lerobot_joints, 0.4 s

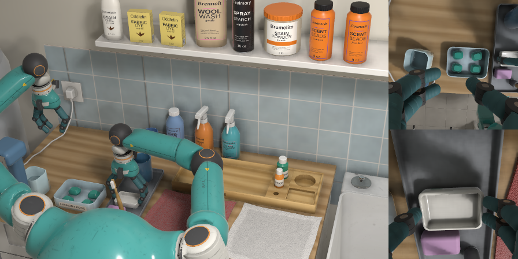R joints 118 15 -72 73 -87 93 -8, 450 146 37, -1 0 -100, 4 -100 0, 76, tips 0 -49 146, 12 44 147, -12 44 147. L joints 122 96 -58 101 -70 114 -50, 437 363 274, 15 0 -99, 0 -100 0, 31, tips 0 25 145, 12 -23 146, -12 -24 147. Torso joints 407. Base. Camera -925 -591 1258, 79 29 -54, 31 -95 -5
{"right_j1.pos": 118.4, "right_j2.pos": 14.9, "right_j3.pos": -71.8, "right_j4.pos": 73.3, "right_j5.pos": -87.2, "right_j6.pos": 93.0, "right_j7.pos": -8.4, "right_grip.pos": 60, "right_thumb_x.pos": 0.0, "right_thumb_y.pos": -48.6, "right_thumb_z.pos": 145.6, "right_index_x.pos": 11.5, "right_index_y.pos": 44.1, "right_index_z.pos": 146.7, "right_middle_x.pos": -11.5, "right_middle_y.pos": 44.0, "right_middle_z.pos": 146.7, "left_j1.pos": 121.7, "left_j2.pos": 95.8, "left_j3.pos": -57.7, "left_j4.pos": 101.0, "left_j5.pos": -69.5, "left_j6.pos": 113.7, "left_j7.pos": -50.3, "left_grip.pos": 25, "left_thumb_x.pos": 0.0, "left_thumb_y.pos": 24.7, "left_thumb_z.pos": 145.5, "left_index_x.pos": 11.5, "left_index_y.pos": -23.4, "left_index_z.pos": 146.5, "left_middle_x.pos": -11.5, "left_middle_y.pos": -23.7, "left_middle_z.pos": 146.6, "t1.pos": 407.3, "forward.pos": 0.0, "left.pos": 0.0, "turn_left.pos": 0.0}

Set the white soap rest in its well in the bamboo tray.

{"right_j1.pos": 120.7, "right_j2.pos": 22.7, "right_j3.pos": -68.4, "right_j4.pos": 78.6, "right_j5.pos": -83.4, "right_j6.pos": 97.6, "right_j7.pos": -9.3, "right_grip.pos": 48, "right_thumb_x.pos": 0.0, "right_thumb_y.pos": -38.6, "right_thumb_z.pos": 145.5, "right_index_x.pos": 11.5, "right_index_y.pos": 36.1, "right_index_z.pos": 146.5, "right_middle_x.pos": -11.5, "right_middle_y.pos": 36.0, "right_middle_z.pos": 146.5, "left_j1.pos": 121.7, "left_j2.pos": 95.7, "left_j3.pos": -57.8, "left_j4.pos": 101.0, "left_j5.pos": -69.5, "left_j6.pos": 113.7, "left_j7.pos": -50.2, "left_grip.pos": 25, "left_thumb_x.pos": 0.0, "left_thumb_y.pos": 25.0, "left_thumb_z.pos": 145.6, "left_index_x.pos": 11.5, "left_index_y.pos": -23.8, "left_index_z.pos": 146.6, "left_middle_x.pos": -11.5, "left_middle_y.pos": -24.2, "left_middle_z.pos": 146.5, "t1.pos": 407.4, "forward.pos": 0.0, "left.pos": 0.0, "turn_left.pos": 0.0}
